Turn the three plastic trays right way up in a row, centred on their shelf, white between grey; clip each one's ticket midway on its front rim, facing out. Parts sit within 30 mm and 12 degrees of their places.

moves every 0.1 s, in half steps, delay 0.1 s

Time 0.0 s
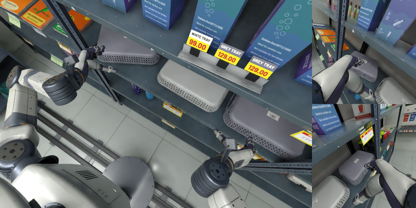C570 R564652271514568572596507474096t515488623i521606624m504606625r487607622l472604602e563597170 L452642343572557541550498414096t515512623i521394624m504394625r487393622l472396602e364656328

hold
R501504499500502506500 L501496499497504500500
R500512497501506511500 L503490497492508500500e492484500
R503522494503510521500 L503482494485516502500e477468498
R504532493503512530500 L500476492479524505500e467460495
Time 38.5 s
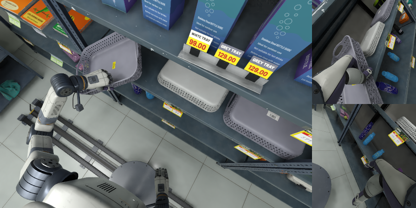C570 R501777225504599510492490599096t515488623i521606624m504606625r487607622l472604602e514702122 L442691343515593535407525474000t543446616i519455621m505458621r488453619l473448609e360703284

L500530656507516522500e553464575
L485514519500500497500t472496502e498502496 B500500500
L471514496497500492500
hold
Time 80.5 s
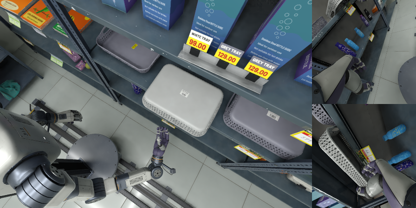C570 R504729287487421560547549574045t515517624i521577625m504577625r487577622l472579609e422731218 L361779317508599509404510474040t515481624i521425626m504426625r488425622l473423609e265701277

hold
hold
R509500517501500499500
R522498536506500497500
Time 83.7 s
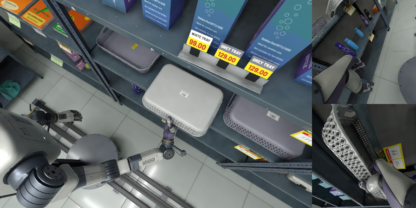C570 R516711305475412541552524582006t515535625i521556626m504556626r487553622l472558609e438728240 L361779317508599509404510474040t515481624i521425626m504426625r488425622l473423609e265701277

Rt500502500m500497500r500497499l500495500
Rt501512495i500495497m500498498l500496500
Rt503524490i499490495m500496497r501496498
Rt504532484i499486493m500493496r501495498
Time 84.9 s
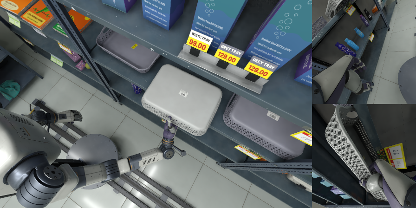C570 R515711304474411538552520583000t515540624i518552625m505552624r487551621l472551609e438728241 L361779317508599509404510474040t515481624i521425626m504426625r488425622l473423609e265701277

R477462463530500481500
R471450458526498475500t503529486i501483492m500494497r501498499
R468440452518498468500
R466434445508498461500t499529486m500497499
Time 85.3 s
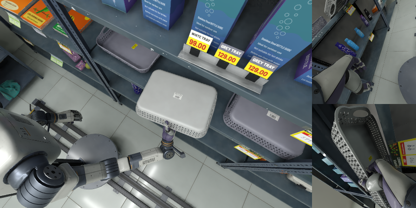C570 R510703296461411523553499585000t521539624i522553625m504549623r488547619l473550609e438728243 L361779317508599509404510474040t515481624i521425626m504426625r488425622l473423609e265701277

R464436441502500459500t494530485i496485493m500500501
R463440437496502459500e507500444
R463448434494502459500t494532484m500498499e507500439
R463452434492502458500
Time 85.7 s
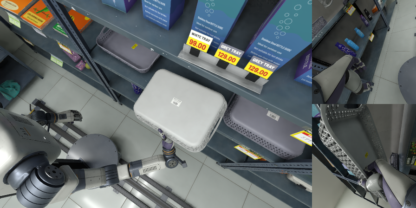C570 R502691285439425524551486585000t520538624i524552625m504550624r488548620l473550609e438728235 L361779317508599509404510474040t515481624i521425626m504426625r488425622l473423609e265701277

R464458438491504459500
R466462445492506461500
R469466451492508461500
R474470457492510461500t494530485
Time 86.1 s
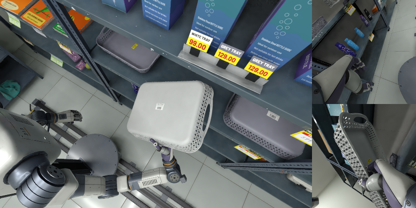C570 R494684273422446531548478585000t520539624i524553625m504548623r488547620l473550608e439727223 L361779317508599509404510474040t515481624i521425626m504426625r488425622l473423609e265701277

R476474464492512461500
R479480470494512462500
R480482474494512462500t493529485m500497498
R483484480495514463500
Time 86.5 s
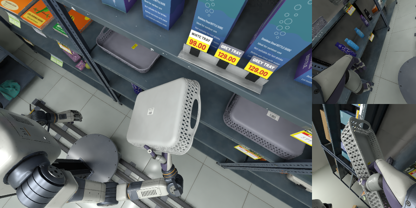C570 R489680266413471540548471583000t521539624i524554625m504548623r488547620l473550608e441725215 L361779317508599509404510474040t515481624i521425626m504426625r488425622l473423609e265701277

R485484484494514462500
R488486486494514462500
R488488489492516464500t490528486i496482492
R490488491492516464500
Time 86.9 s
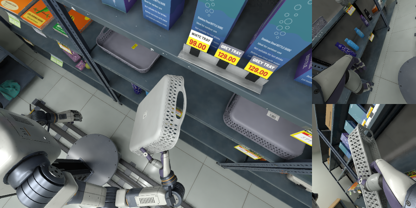C570 R486679263413496550548464580000t522540624i524555626m504546622r488547620l473550608e442723211 L361779317508599509404510474040t515481624i521425626m504426625r488425622l473423609e265701277

R493488493491516465500
R494488495491514465500i494483493
R496488496491516465500
R496488499490516464500
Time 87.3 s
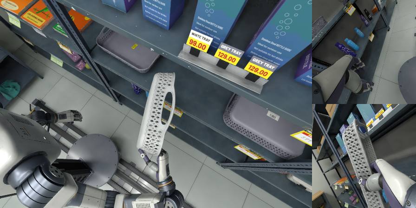C570 R485677263421521558547458578000t522540624i526554626m504547622r488547620l473550608e443722207 L361779317508599509404510474040t515481624i521425626m504426625r488425622l473423609e265701277

R496488502490516464500t489528486i494483492m501497498
R496488502488514465500
R496486504490514464500t487528485
R497486506490514464500
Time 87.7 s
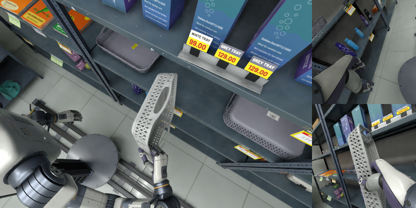C570 R484676263436544563544454577000t522540624i524555626m505546621r488547620l473550608e444720204 L361779317508599509404510474040t515481624i521425626m504426625r488425622l473423609e265701277

R498488509490514464500
R499490510488514462500t487527486i496481492m500499500
R501492514488512462500
R504494517488512462500
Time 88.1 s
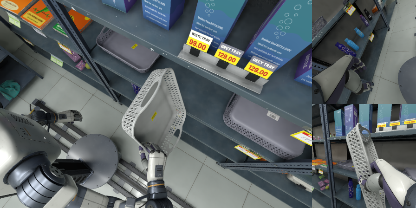C570 R485675265456564563539451578000t521540624i526555626m505547622r488547620l473550608e446718201 L361779317508599509404510474040t515481624i521425626m504426625r488425622l473423609e265701277

R504498520490512464500t486528485i493484492m500497498
R508502524490512464500m500493495
R511508526490512464500t489529485m500491494r501496498l503498499
R513514530490512464500
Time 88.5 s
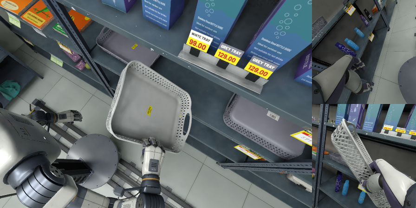C570 R488676270482580558532449580000t514539624i525553625m505550624r488549620l473551609e448716200 L361779317508599509404510474040t515481624i521425626m504426625r488425622l473423609e265701277

R513520536491512462500t493528487i495484493l500500501
R515528540489510461500
R518534543488510462500
R521542546487510464500t496528486l500498499
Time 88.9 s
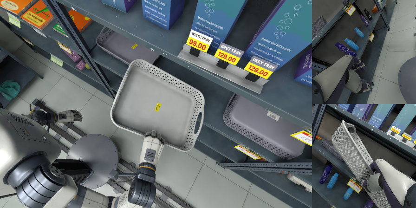C570 R491681276505585552525449582000t512538624i521552625m506551624r488550621l473551610e447717201 L361779317508599509404510474040t515481624i521425626m504426625r488425622l473423609e265701277

R519548547488510462500
R519550547488510462500t497528487m499490494
R518546546488510462500
R516536536490508469500t498527487m501489493
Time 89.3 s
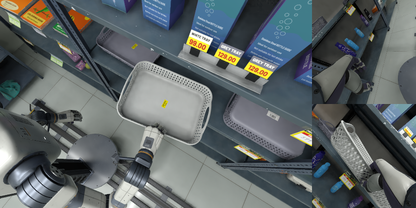C570 R497691285530586541519452586000t512538624i520552625m503551624r488550621l472551609e444720202 L361779317508599509404510474040t515481624i521425626m504426625r488425622l473423609e265701277

R511522526493504478500m503487492
R506510514498502487500
hold
Rt499528487i500487494m500489493r500496498
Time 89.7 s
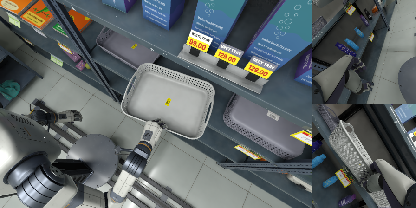C570 R500695290542583536515455588000t512538624i520551625m505550623r488550621l472551609e442721204 L361779317508599509404510474040t515481624i521425626m504426625r488425622l473423609e265701277

hold
hold
R509506519501502499500t500529487m497491494r501495498e504506520
R520512540504504498500e509508538
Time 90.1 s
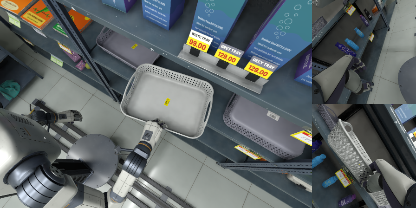C570 R500695290542583536515455588000t512537624i523551625m508550623r487550621l472552609e442721204 L361779317508599509404510474040t515481624i521425626m504426625r488425622l473423609e265701277

R537522566504506498500i497488494m497490493l501498499e516510557
R548528581504508498500e518510570
R553532591504510498500e518508581
R552532595506510497500t501529487m497488492r501494497e514506586
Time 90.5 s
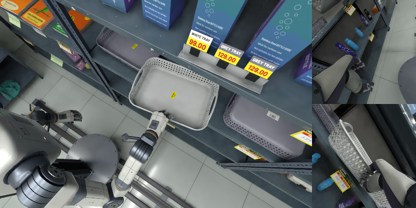C570 R508700303544583535519454587000t513537624i521551625m508550623r488550621l473552609e445723214 L361779317508599509404510474040t515481624i521425626m504426625r488425622l473423609e265701277

R552530595506510497500e512502589
R550530597504510496500
R549528595503510497500
R549530595503512497500t502529487i500488495m498487491
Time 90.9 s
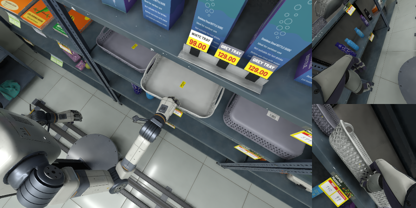C570 R518707322547582532524453585000t513537624i520551625m507550623r488549621l473552609e448724231 L361779317508599509404510474040t515481624i521425626m504426625r488425622l473423609e265701277

R549530595503512497500
R543534590503510497500
R529538561503506497500t503529487l501499500
R511542526
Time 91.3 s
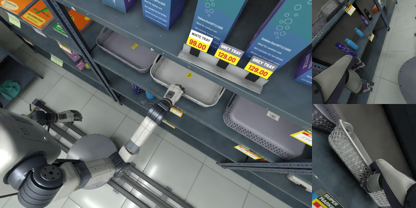C570 R528713340550582529530453583000t513537624i523551625m506550623r488549621l473552609e451721248 L361779317508599509404510474040t515481624i521425626m504426625r488425622l473423609e265701277

R503536503
R500526497
R500512500
Rt504529487m500486490r501493496
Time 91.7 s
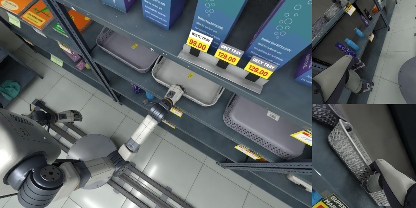C570 R529720342550581529530452582000t513537624i523551625m506550623r488549621l473552610e449721250 L361779316508599509404510474040t515481624i521425626m504426625r488425622l473423609e265701277

hold
hold
hold
hold
R500502500500502500500t504522492i497491496m501490494r501495497l500499499
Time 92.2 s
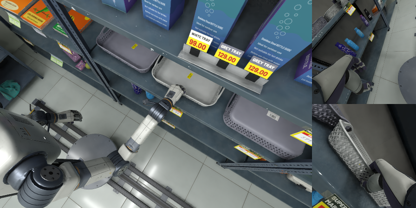C570 R529720342551581529530452582000t513537624i523551625m504550623r487549621l473552610e449721249 L361779317508599509404510474040t515481624i521425626m504426625r488425622l473423609e265701277

Rt501508498i499497499m501496498r501498499l500499500
Rt500499500i501501500m500501500r500501500l500501500
Rt500497500i501503500m499503500r500503500l501503500
Rt500495500i501505500m499505500r500504500l500504500
